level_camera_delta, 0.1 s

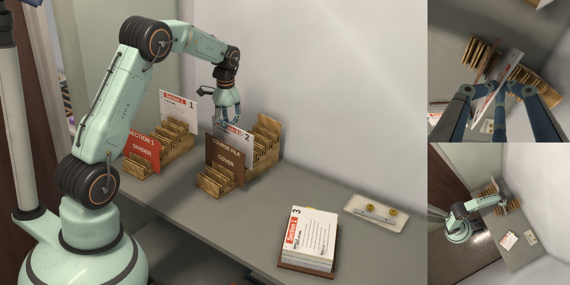R 49 729 1296, 5 100 5, 73 -7 68, 0, tips 0 -8 145, 6 6 144, -5 6 144. Base. Camera 949, 0 53 85, 100 0 0

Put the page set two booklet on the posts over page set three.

R510447494493494498533t500529479i470479470m528480473
